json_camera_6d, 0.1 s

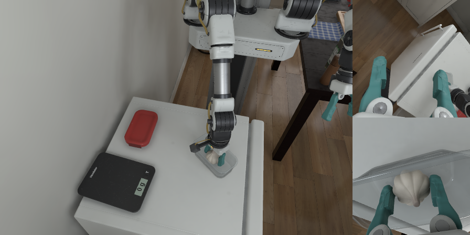R 134 134 889, -1 65 76, -62 -60 51, 53. L 434 -9 668, -1 91 42, -96 11 -27, 72. Camera 798, 1 -65 -76
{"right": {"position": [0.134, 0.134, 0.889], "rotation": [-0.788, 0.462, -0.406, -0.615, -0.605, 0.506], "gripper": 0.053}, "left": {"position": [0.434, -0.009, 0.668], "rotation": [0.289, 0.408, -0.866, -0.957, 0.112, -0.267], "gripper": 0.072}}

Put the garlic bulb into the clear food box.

{"right": {"position": [0.134, 0.139, 0.896], "rotation": [-0.788, 0.459, -0.410, -0.615, -0.601, 0.510], "gripper": 0.066}, "left": {"position": [0.434, -0.009, 0.668], "rotation": [0.290, 0.408, -0.866, -0.957, 0.112, -0.267], "gripper": 0.072}}
